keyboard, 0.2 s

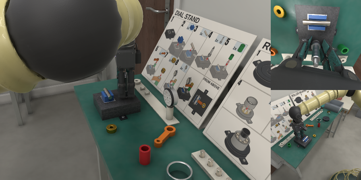R -35 395 737, 0 100 0, -14 0 99, 36. Camera 460, 0 48 88, 100 1 0

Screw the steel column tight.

> q22
